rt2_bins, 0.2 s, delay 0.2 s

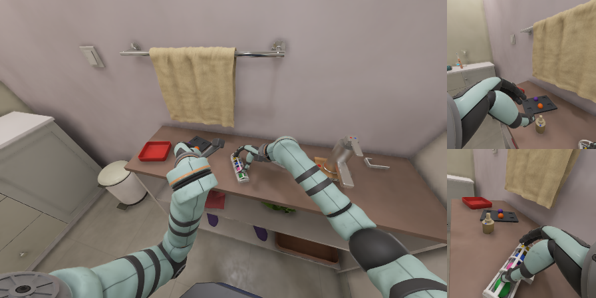R 572 94 51, -25 49 -83, 84 54 7, 67, tips 14 1 105, 18 78 106, 4 82 105. L 469 211 194, 71 -6 -70, -23 -96 -16, 30, tips 12 -18 104, 18 -60 105, 3 -60 105. Base. Camera 186 24 520, 67 23 -70, 27 -96 -6

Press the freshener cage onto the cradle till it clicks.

0 130 123 144 126 128 128 22 128 125 127 128 129 127 128 127 128 128 128 128 128 128 128 163 128 128 128 128 128 128 128 128 128 128 128 128
